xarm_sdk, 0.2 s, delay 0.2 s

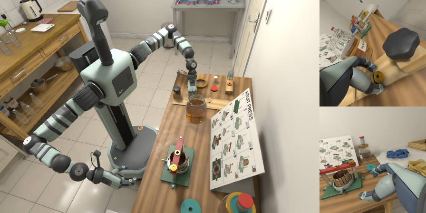R 439 -362 147, 26 79 -56, 95 -32 -1, 56, tips 12 5 105, 19 73 106, 5 74 105, -8 34 55. L 407 277 33, 0 1 -100, -53 85 1, 46, tips 13 -9 105, 20 -68 105, 5 -68 105, -8 -33 56. Base. Camera 774 -509 894, -43 52 -74, 84 54 -10
right.set_servo_cartesian([438.9, -362.4, 147.4, -179.0, -56.2, 70.6])
right.set_gripper_position(586)
right.move_thumb(12.4, 5.2, 104.6)
right.move_index(19.5, 73.1, 105.6)
right.move_middle(5.0, 73.6, 105.4)
right.move_ring(-8.3, 33.6, 55.2)
left.set_servo_cartesian([406.8, 276.7, 32.8, 179.6, 0.0, -147.7])
left.set_gripper_position(488)
left.move_thumb(12.7, -9.4, 104.7)
left.move_index(20.1, -68.1, 105.4)
left.move_middle(4.8, -68.4, 105.4)
left.move_ring(-8.2, -33.5, 55.5)
base.move(0.0, 0.0, 0.0)

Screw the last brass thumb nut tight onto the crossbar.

right.set_servo_cartesian([438.9, -362.6, 147.3, -178.9, -56.2, 70.6])
right.set_gripper_position(589)
right.move_thumb(12.7, 5.3, 104.5)
right.move_index(19.4, 72.5, 105.6)
right.move_middle(4.9, 73.8, 105.4)
right.move_ring(-8.7, 33.4, 55.2)
left.set_servo_cartesian([407.0, 276.8, 24.3, 179.6, 0.0, -147.7])
left.set_gripper_position(353)
left.move_thumb(12.8, -15.4, 104.7)
left.move_index(20.1, -60.4, 105.5)
left.move_middle(5.2, -60.4, 105.4)
left.move_ring(-8.2, -33.4, 55.5)
base.move(-0.1, 0.1, 0.0)
